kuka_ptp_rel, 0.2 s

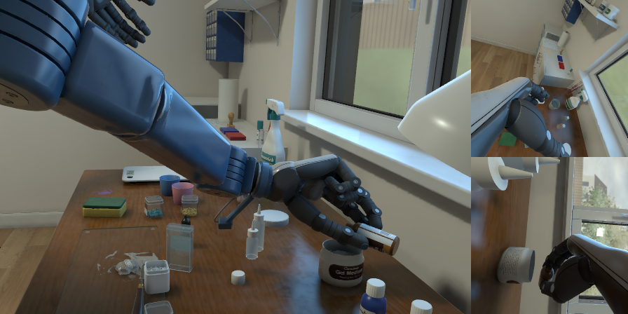R joints 82 19 -114 73 -2 -59 56, 1015 -143 104, 65 -59 -48, 75 61 26, 25, tips 21 43 176, 34 91 178, 9 88 178, -14 61 79, -31 59 72. L joints 130 62 -107 136 -108 101 8, 644 330 485, 79 -19 -58, 8 -91 41, 136, tips 21 15 175, 30 -148 177, 6 -149 178, -18 -150 173, -40 -147 146. Torso joints 348. Camera 633 -786 397, 21 95 -23, 98 -21 4

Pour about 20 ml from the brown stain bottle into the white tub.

R: PTP_REL {A1 -0.97, A2 -1.81, A3 -2.30, A4 -1.54, A5 -5.04, A6 -3.87, A7 -0.17}
R: GRIP(11.0)
